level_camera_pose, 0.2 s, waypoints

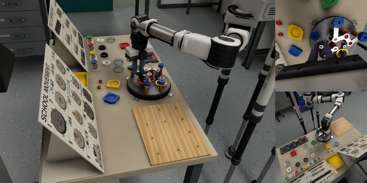R 28 614 961, 0 100 1, 88 -1 48, 21. Base. Camera 702, 3 61 79, 100 -4 0
R507654490500600501588499548021 B500500500

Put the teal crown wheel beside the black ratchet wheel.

R507653490500600501588499548029
